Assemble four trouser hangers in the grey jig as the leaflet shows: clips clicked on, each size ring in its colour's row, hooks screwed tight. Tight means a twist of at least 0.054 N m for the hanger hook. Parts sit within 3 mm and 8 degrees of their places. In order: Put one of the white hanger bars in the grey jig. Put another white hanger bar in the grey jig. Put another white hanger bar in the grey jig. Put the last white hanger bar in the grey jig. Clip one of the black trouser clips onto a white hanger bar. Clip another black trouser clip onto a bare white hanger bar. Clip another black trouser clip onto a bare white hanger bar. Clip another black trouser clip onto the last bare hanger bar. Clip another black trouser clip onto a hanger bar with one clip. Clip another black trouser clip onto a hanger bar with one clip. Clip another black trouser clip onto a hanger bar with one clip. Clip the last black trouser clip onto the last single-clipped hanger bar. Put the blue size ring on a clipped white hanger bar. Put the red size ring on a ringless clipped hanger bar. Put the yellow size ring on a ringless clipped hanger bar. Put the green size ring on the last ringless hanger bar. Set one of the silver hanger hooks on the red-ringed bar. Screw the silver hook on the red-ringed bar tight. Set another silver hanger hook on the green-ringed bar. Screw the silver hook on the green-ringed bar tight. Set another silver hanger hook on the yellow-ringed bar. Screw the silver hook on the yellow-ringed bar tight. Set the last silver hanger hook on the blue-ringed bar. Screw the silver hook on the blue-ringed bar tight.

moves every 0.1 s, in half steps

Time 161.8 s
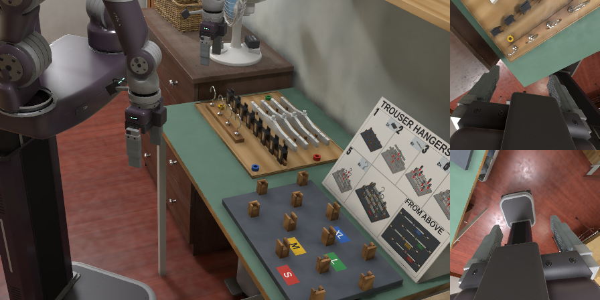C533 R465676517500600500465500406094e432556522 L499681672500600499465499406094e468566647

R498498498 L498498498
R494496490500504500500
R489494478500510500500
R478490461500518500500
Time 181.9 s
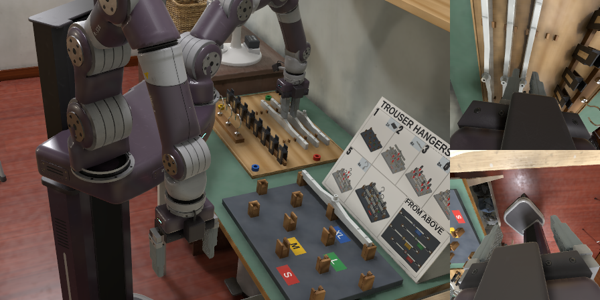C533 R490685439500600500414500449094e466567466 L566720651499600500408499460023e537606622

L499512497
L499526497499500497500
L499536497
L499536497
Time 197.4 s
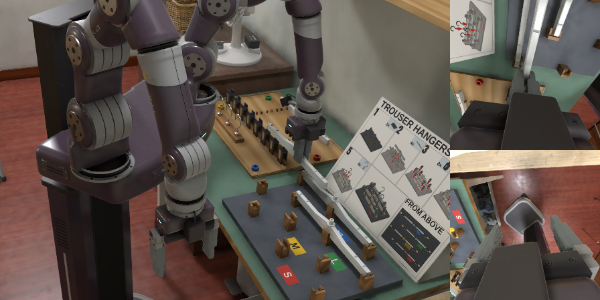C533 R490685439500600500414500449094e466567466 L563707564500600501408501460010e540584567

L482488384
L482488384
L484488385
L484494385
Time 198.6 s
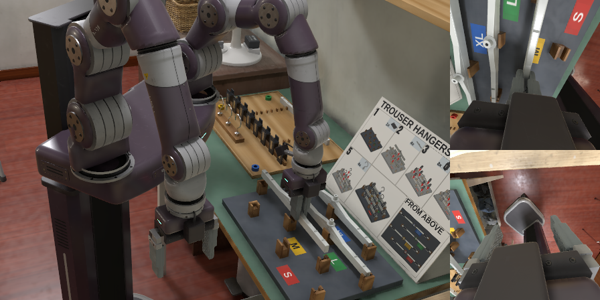C533 R490685439500600500414500449094e466567466 L555714514500600500408500460010e534593534

hold
hold
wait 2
L500498504
hold
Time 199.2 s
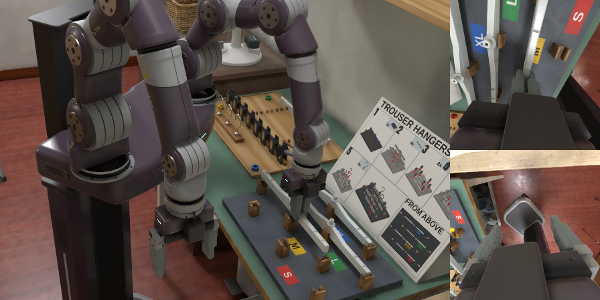C533 R490685439500600500414500449094e466567466 L555714514500600500408500460010e534593534

hold
hold
L499506502501502498500
L499514502
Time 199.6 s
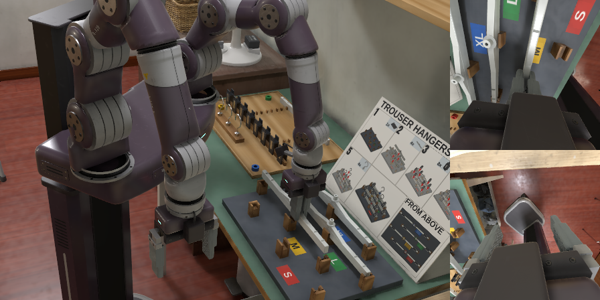C533 R490685439500600500414500449094e466567466 L555714515500600501408500461010e534593534

L499516502
L499512502
L499512502
L497514501
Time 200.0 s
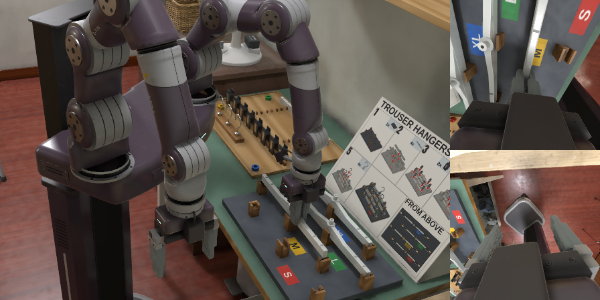C533 R490685439500600500414500449094e466567466 L555718515500600501408500461010e536596532

L497514501
L499514502
L499510502
L499506502
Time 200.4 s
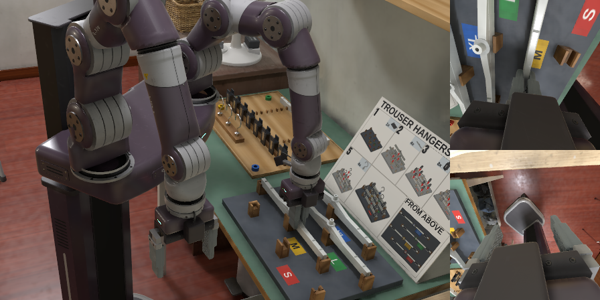C533 R490685439500600500414500449094e466567466 L555721515500600501408501461010e537598531

hold
hold
hold
L499500502500500500514
L499500502500500500513
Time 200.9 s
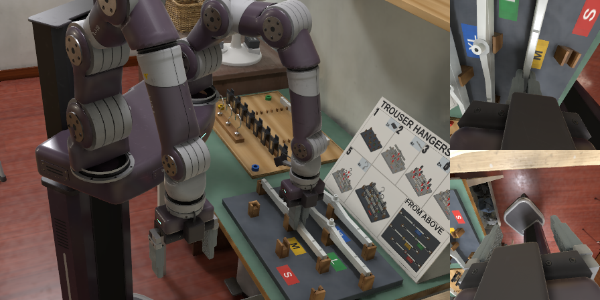C533 R490685439500600500414500449094e466567466 L556721515500600501408501461023e537599531

hold
hold
L497494501
L497478501
L498458504
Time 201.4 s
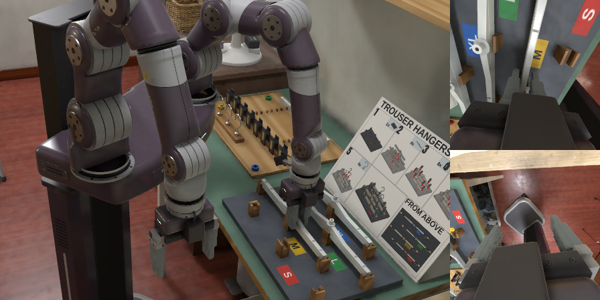C533 R490685439500600500414500449094e466567466 L555720515500600501408501461023e536597532

L499430506
L502408510
L505398524
L507402543
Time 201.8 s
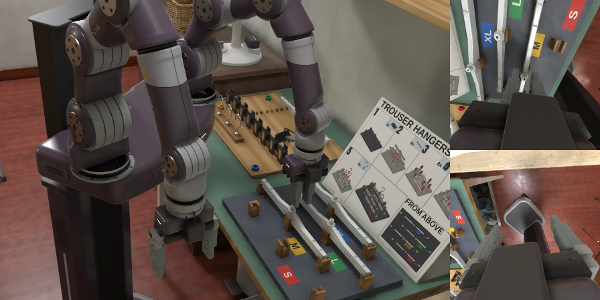C533 R490685439500600500414500449094e466567466 L556702517501600500408501461023e530584539

L511420569
L514442590
L519472603
L520496610
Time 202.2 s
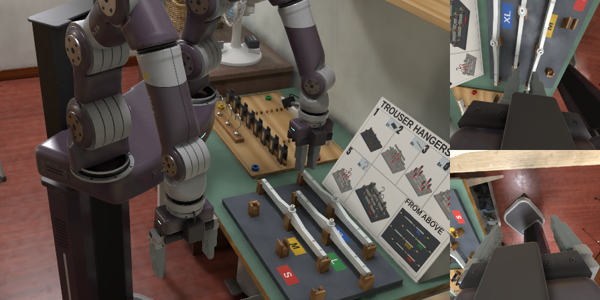C533 R490685439500600500414500449094e466567466 L559690534501600499408500461023e526574553

L520512612
L520520612503500499500
L520524612
L518524611
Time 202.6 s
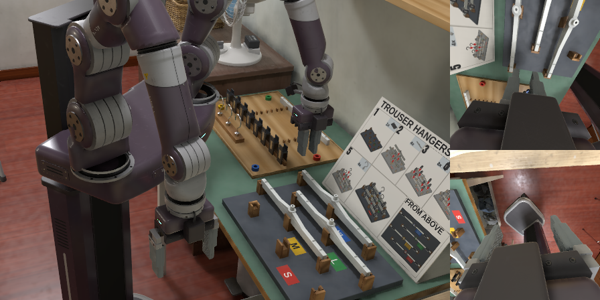C533 R490685439500600500414500449094e466567466 L564694557500600499408500461023e530575565

L520524612
L520524612
L518524611
L520522612
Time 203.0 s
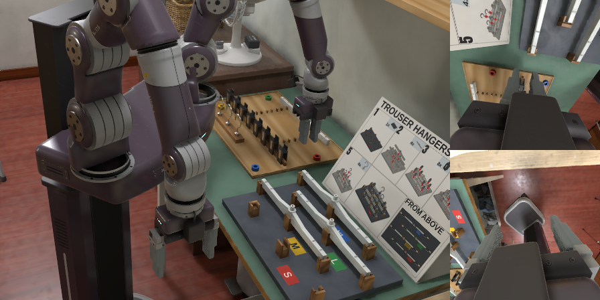C533 R490685439500600500414500449094e466567466 L569699580500600499408500461023e536579578

L520522612
L518524611
L518524611
L520524612
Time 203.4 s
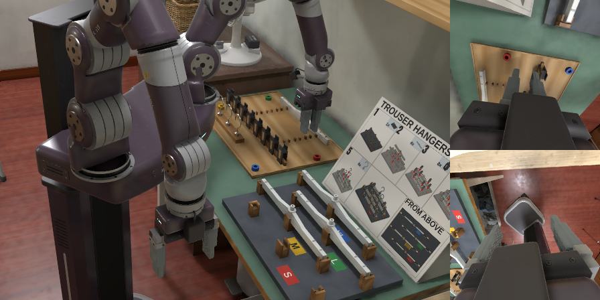C533 R490685439500600500414500449094e466567466 L573703600500600499408500461023e540586592

L518524611
L518522611
L518522611502500501500
L519522609
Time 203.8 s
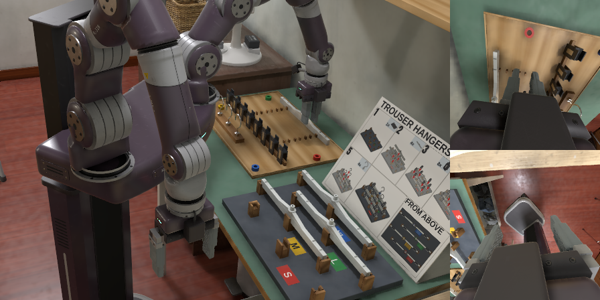C533 R490685439500600500414500449094e466567466 L578709626500600499408500461023e543595606

L519524609
L519524609
L517526604
L514530594
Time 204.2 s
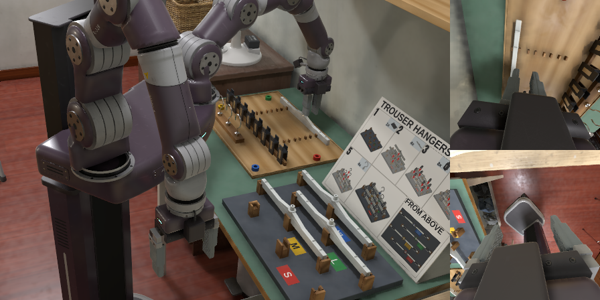C533 R490685439500600500414500449094e466567466 L583715649500600498408499461023e544608619

L510530566
L505528537
L502516516
hold
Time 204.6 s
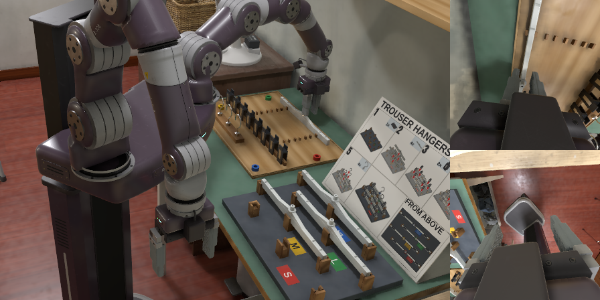C533 R490685439500600500414500449094e466567466 L585720658500600499408499461023e545617624

hold
hold
hold
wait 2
L497496497
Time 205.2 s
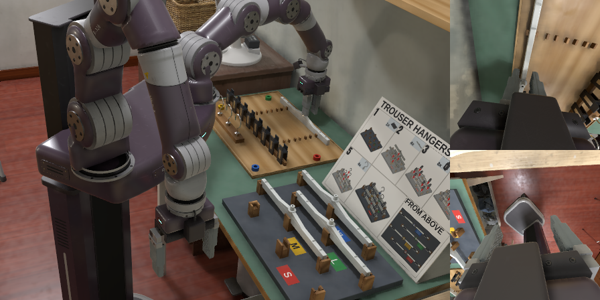C533 R490685439500600500414500449094e466567466 L585720658500600499408500461023e545617624

hold
hold
hold
L498512499500498500500
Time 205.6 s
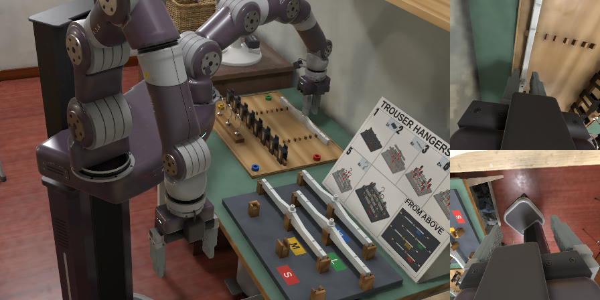C533 R490685439500600500414500449094e466567466 L585720658500600499408500461023e545617624

L498526499
L498536499
L497538501
L498532499
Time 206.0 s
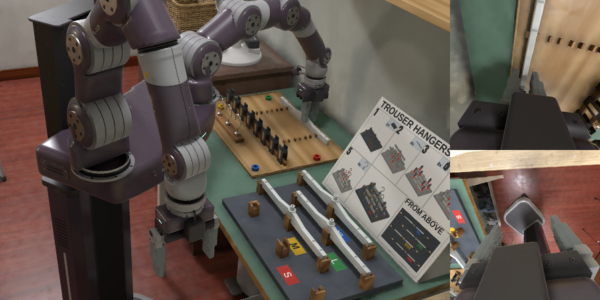C533 R490685439500600500414500449094e466567466 L584728658500600499408500460023e546623625

L498522499
L496514498
hold
L498500499
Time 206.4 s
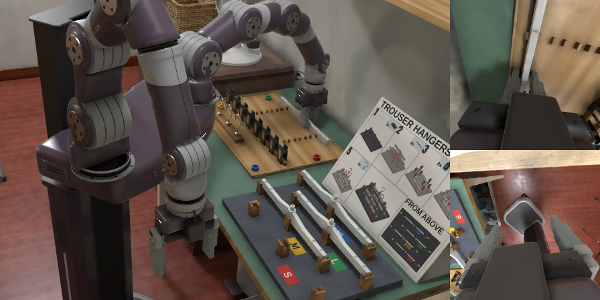C533 R490685439500600500414500449094e466567466 L584731658500600499408500460023e546626625

L498498499500500500477
hold
hold
hold
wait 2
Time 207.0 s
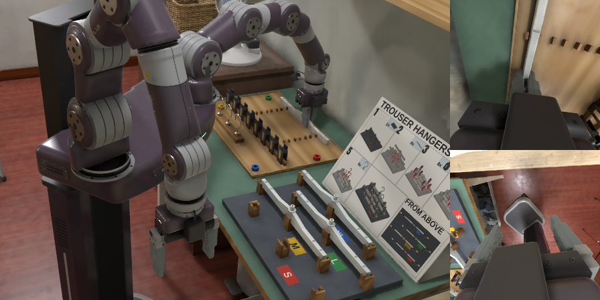C533 R490685439500600500414500449094e466567466 L584731658500600499408500460010e546626625

L499478497
L497456492
L488436468
L476430441
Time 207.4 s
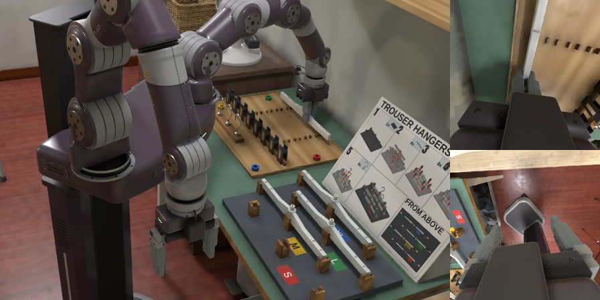C533 R490685440500600500414500449094e466567466 L584724656501600500408501460010e545618623

L467442417
L463462402
L462478395
L461484392
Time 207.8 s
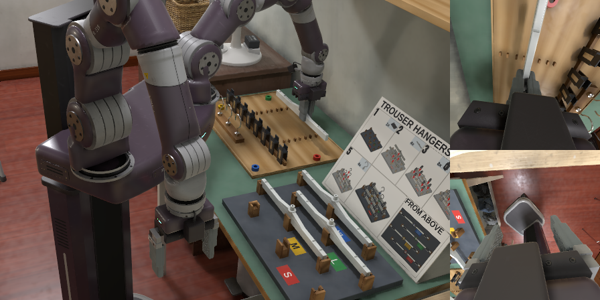C533 R490685439500600500414500449094e466567466 L576715636501600500408501460010e543601612

L461488392
L461490392
L461490392
L461490392
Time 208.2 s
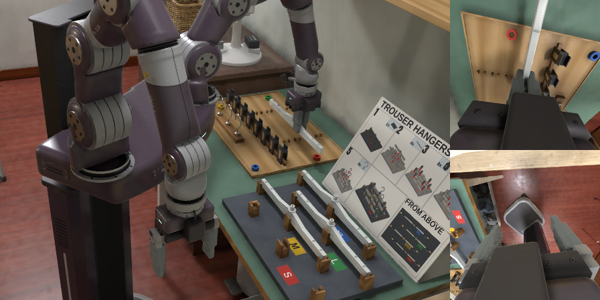C533 R490685439500600500414500449094e466567466 L569713617500600500408500460010e541592600

L464490391
L466490390
L467492389
L469492389
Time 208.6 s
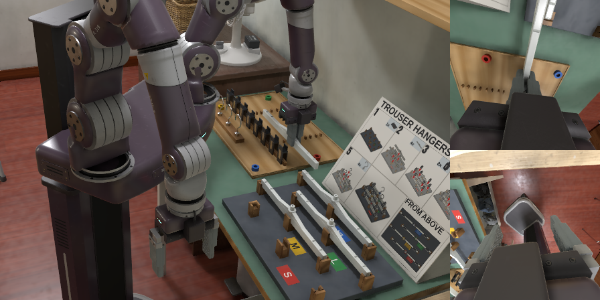C533 R490685439500600500414500449094e466567466 L561711591500600501408500460010e540587586

L473490389
L474490387
L476490388
L479490387
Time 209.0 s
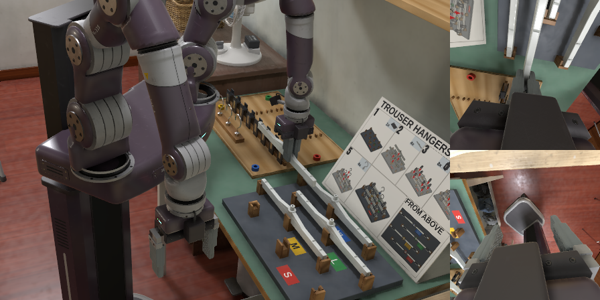C533 R490685439500600500414500449094e466567466 L556709568500600501408500460010e538584569

L481490386
L483490387
L486490386
L488490385
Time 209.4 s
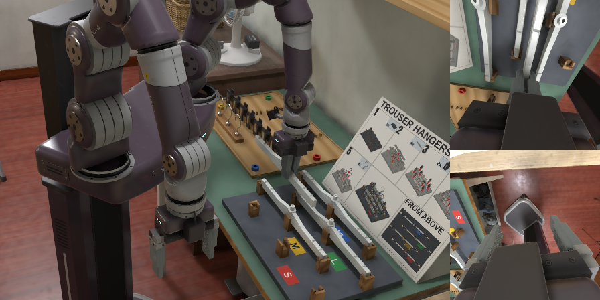C533 R490685439500600500414500449094e466567466 L552707545500600501408501460010e533583553

L489490388
L492490387
L492490387
L492492387
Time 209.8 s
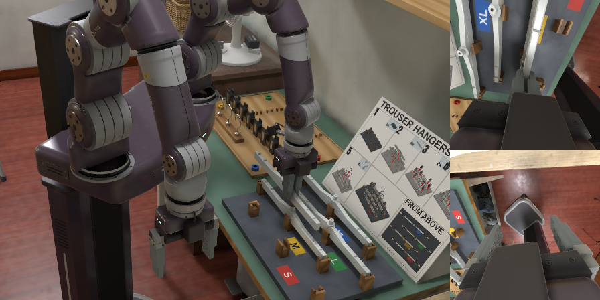C533 R490685439500600500414500449094e466567466 L551706524500600501408500460010e529584540

L491496388498500499500
L491504388
L492520397
L494536412
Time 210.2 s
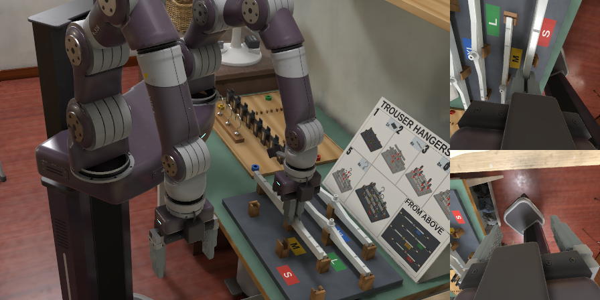C533 R490685439500600500414500449094e466567466 L549707498500600502408501460010e526590527

L497540444
L498536475
L499520493
hold
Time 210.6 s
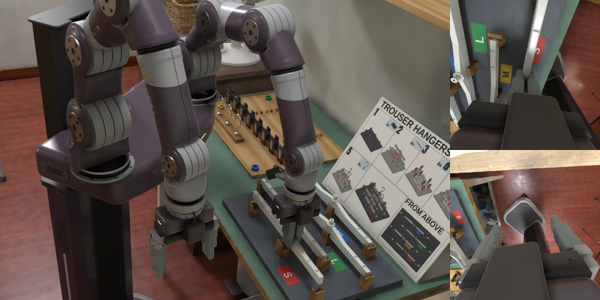C533 R490685439500600500414500449094e466567466 L548714490500600501408500460010e527598521

hold
L499500502
hold
hold
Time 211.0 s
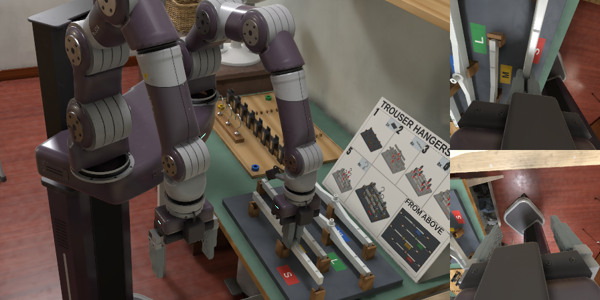C533 R490685439500600500414500449094e466567466 L548714490500600501408500460010e527598521

hold
L500498504
hold
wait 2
L499506502
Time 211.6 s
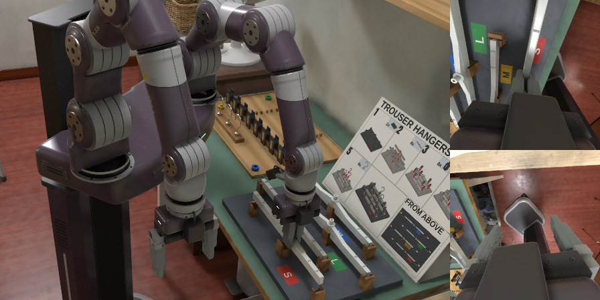C533 R490685439500600500414500449094e466567466 L548714490500600500408500460010e527598521

L498512504498502499500
L498512504
L499512502
L499514502
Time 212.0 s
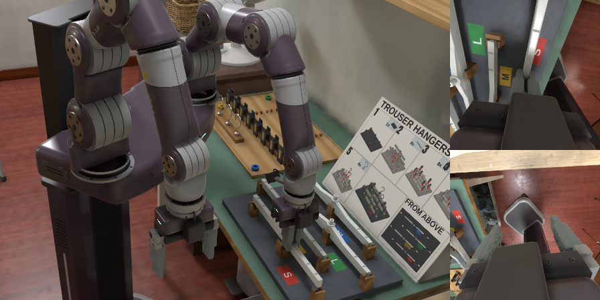C533 R490685439500600500414500449094e466567466 L548717490501600500408500461010e527600520

L499514502
L499514502
L499512502
L498510504
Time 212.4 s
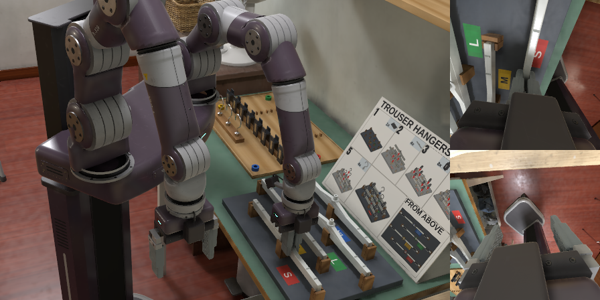C533 R490685439500600500414500449094e466567466 L548720490501600500408500461010e528603519

L499506502
L499502502
hold
hold
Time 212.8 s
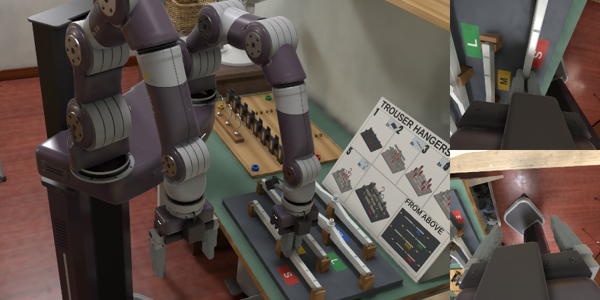C533 R490685439500600500414500449094e466567466 L548722490500600500408500461010e528603519

L499500502498500499514
L499500502498500499513
hold
hold
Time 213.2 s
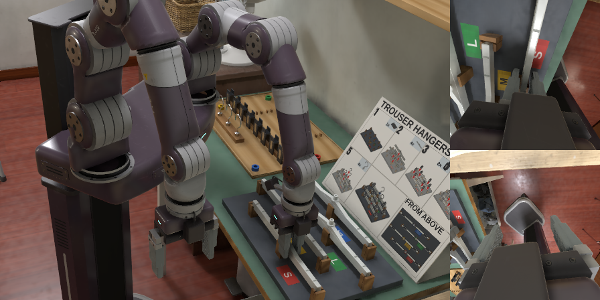C533 R490685439500600500414500449094e466567466 L548722490501600500408500461023e528604519

L499486502500500500500
L499468502
L500444504
L499418508
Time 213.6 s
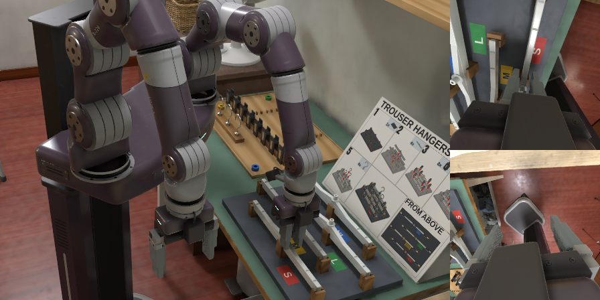C533 R490685439500600500414500449094e466567466 L548713491501600500408501461023e527599521

L501400518
L502396534
L502410558502500501503
L504432583
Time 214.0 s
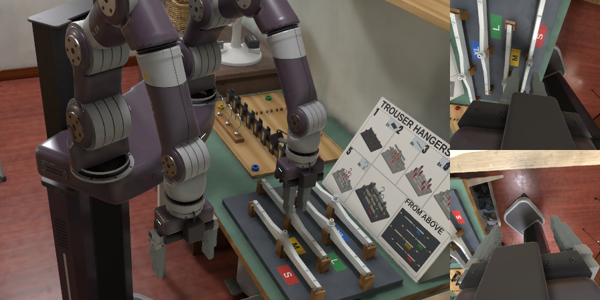C533 R490685439500600500414500449094e466567466 L549694499501600499408501461026e522583532

L507460602
L506486613
L505506614
L505518614
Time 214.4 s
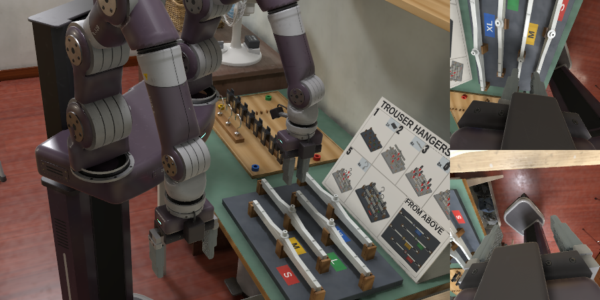C533 R490685439500600500414500449094e466567466 L551692522500600499408500461026e521576545

L505524614502498501503
L504526614
L504526614503500499503
L505524614
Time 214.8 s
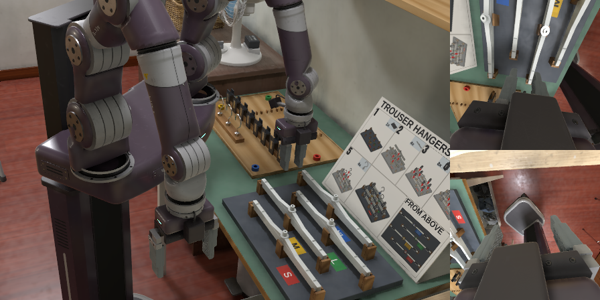C533 R490685439500600500414500449094e466567466 L552697545500600499408500461030e526576556

L505524614
L504524614502500501500
L504526614502500501503
L505526614
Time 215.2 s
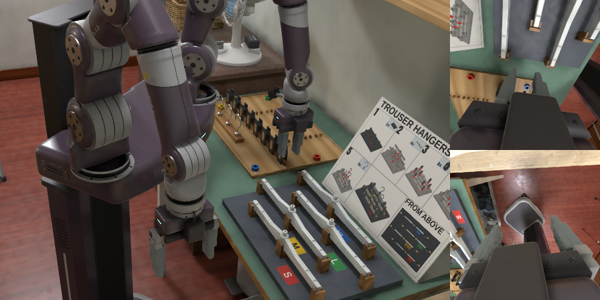C533 R490685439500600500414500449094e466567466 L554703569500600498408499461033e531578569

L505524614
L505524616
L504526612
L502530606
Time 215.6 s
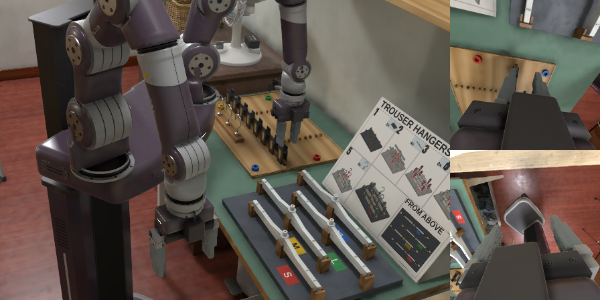C533 R490685439500600500414500449094e466567466 L556708592500600498408499461033e535583585

L501532586504498500503
L499530555
L499522526
L498510510
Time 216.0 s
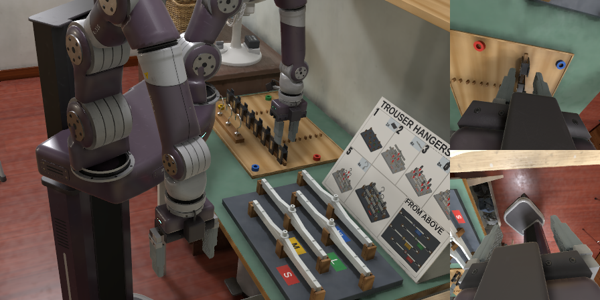C533 R490685439500600500414500449094e466567466 L556714602500600499408499460036e538589594

hold
L497498501500500500500
hold
hold
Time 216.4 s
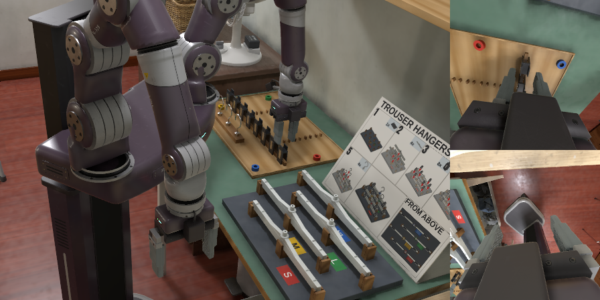C533 R490685439500600500414500449094e466567466 L556714602500600499408499460036e538589595

hold
hold
hold
L499498497
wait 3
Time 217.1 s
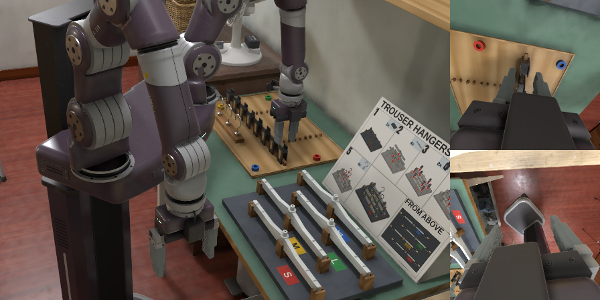C533 R490685439500600500414500449094e466567466 L556714602500600499408499460036e538589595

L497512501
L497524501
L498530499
L498528499
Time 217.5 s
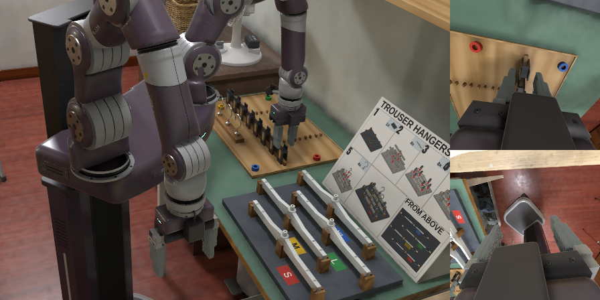C533 R490685439500600500414500449094e466567466 L556718602499600499408499460036e540593596

L500522500
L498516499
L498510499
hold
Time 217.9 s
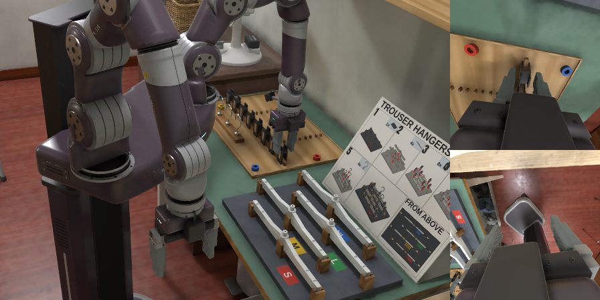C533 R490685439500600500414500449094e466567466 L556722602500600499408499460036e542597596

hold
hold
L498498499501500498464
hold
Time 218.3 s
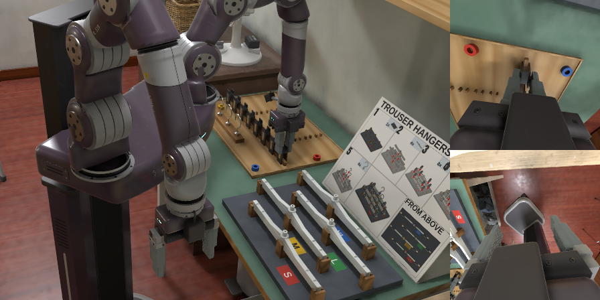C533 R490685439500600500414500449094e466567466 L556723602500600500408500460018e542597596

hold
hold
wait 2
L497480501
L499458497
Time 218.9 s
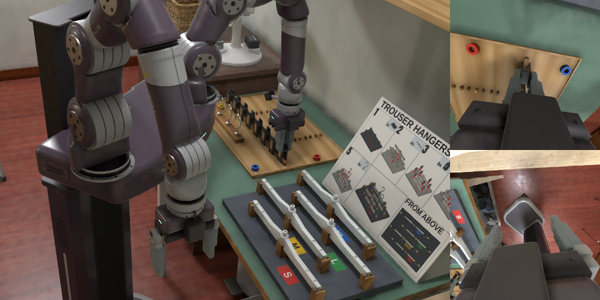C533 R491685439500600500414500449094e466567466 L556720602501600500408500460018e542595596

L504434477
L507422455
L513430427499502502500
L516450406
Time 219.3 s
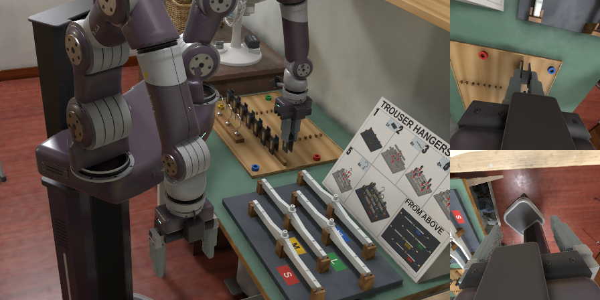C533 R490685439500600500414500449094e466567466 L558706590500600501408501461018e536583587

L521468395
L521480391
L522488389
L521492386
